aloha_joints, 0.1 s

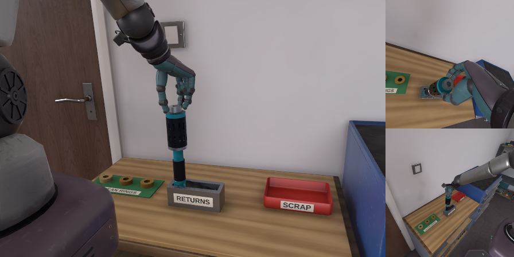R joints -21 29 -20 103 -23 18 51, 596 11 291, -1 1 -100, 91 -41 -1, 43, tips 15 18 124, 24 75 125, 6 76 126, -10 41 66, -22 39 60. Torso joints 787. Base. Camera -117 -279 466, 90 31 -30, 31 -95 -5
[-0.374, 0.514, -0.355, 1.799, -0.408, 0.320, 0.886, 0.45, 0.015, 0.018, 0.124, 0.024, 0.075, 0.125, 0.006, 0.076, 0.126, -0.010, 0.041, 0.066, -0.022, 0.039, 0.060, 0.787, 0.000, 0.000, 0.000]

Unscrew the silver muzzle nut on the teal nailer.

[-0.645, 0.659, -0.611, 1.652, -0.364, 0.669, 1.405, 0.45, 0.015, 0.018, 0.124, 0.024, 0.075, 0.125, 0.006, 0.077, 0.126, -0.010, 0.041, 0.065, -0.021, 0.040, 0.059, 0.787, 0.000, 0.000, 0.000]
